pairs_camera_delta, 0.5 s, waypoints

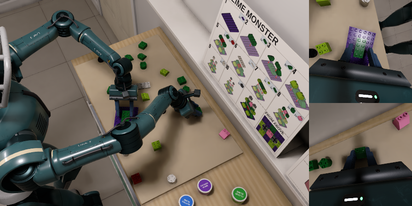R 180 29 1427, 62 28 73, 28 79 -54, 30. L -123 41 1402, 0 86 51, -100 -3 5, 44. Base. Camera 1242, -4 -56 -83

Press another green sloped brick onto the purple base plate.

R: position x=-11 y=-18 z=-28 rotation rx=+0.0 ry=+0.5 rz=+0.7 grip=-12 | L: position x=-2 y=-81 z=+44 rotation rx=-1.1 ry=-18.7 rz=-27.8 | base forward=+0 left=+0 turn_left=+0.0
